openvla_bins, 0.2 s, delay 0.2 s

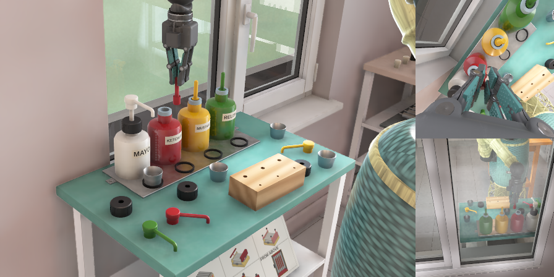R -75 -165 1410, -4 89 46, 93 20 -31, 10. Camera 751, 5 -89 -46

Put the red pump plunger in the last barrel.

124 128 128 128 128 128 17
